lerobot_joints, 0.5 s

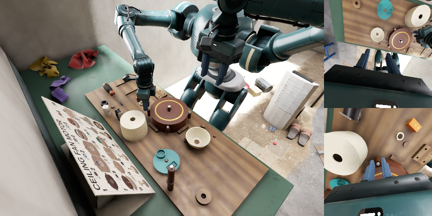R joints 104 17 -112 94 -78 72 122, 456 -35 906, 2 0 -100, -76 -66 -1, 19. L joints 150 44 -122 101 -48 96 46, 388 224 1175, 0 -2 -100, -2 -100 2, 46. Torso joints 360. Base. Camera 784 460 1485, -46 -54 -71, -75 66 -1
{"right_j1.pos": 104.2, "right_j2.pos": 16.9, "right_j3.pos": -111.6, "right_j4.pos": 93.6, "right_j5.pos": -78.1, "right_j6.pos": 72.0, "right_j7.pos": 121.5, "right_grip.pos": 17, "left_j1.pos": 150.5, "left_j2.pos": 44.5, "left_j3.pos": -122.5, "left_j4.pos": 101.1, "left_j5.pos": -48.0, "left_j6.pos": 96.3, "left_j7.pos": 45.7, "left_grip.pos": 42, "t1.pos": 359.8, "forward.pos": 0.0, "left.pos": 0.0, "turn_left.pos": 0.0}

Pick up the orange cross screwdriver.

{"right_j1.pos": 106.9, "right_j2.pos": 31.9, "right_j3.pos": -115.0, "right_j4.pos": 98.1, "right_j5.pos": -79.1, "right_j6.pos": 73.2, "right_j7.pos": 128.3, "right_grip.pos": 40, "left_j1.pos": 150.5, "left_j2.pos": 44.4, "left_j3.pos": -122.5, "left_j4.pos": 101.2, "left_j5.pos": -48.0, "left_j6.pos": 96.3, "left_j7.pos": 45.8, "left_grip.pos": 42, "t1.pos": 359.8, "forward.pos": 0.0, "left.pos": -0.1, "turn_left.pos": 0.0}
